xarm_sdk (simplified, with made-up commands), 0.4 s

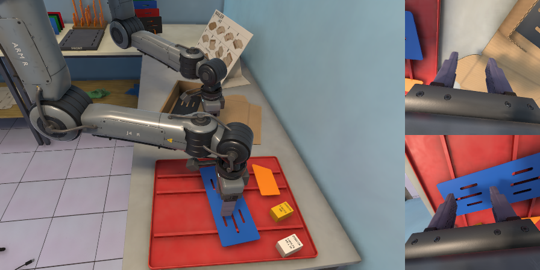R 406 -274 97, -1 0 -100, -14 99 0, 60. L 364 37 99, 0 0 -100, -17 98 0, 50. Base. Camera 330 -655 657, 2 75 -66, 100 2 5
right.set_servo_cartesian([406.4, -273.6, 96.7, 179.9, -0.5, -171.7])
right.set_gripper_position(542)
left.set_servo_cartesian([364.4, 37.4, 98.6, 179.8, 0.2, -170.0])
left.set_gripper_position(455)
base.move(0.0, 0.0, 0.0)

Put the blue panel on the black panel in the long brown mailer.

right.set_servo_cartesian([453.3, -365.8, 95.6, 179.7, -0.2, -166.9])
left.set_servo_cartesian([378.3, -41.3, 91.3, 179.8, 0.1, -165.9])
base.move(0.0, 0.1, 0.0)
